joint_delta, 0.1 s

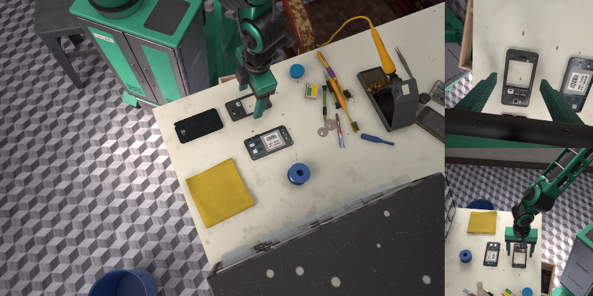R joints -60 32 16 108 12 40 111, 449 479 28, 0 1 -100, 70 71 1, 88. Camera 838 558 724, -30 -13 -94, -38 93 -1

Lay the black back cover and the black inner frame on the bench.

R504469505489502542497500
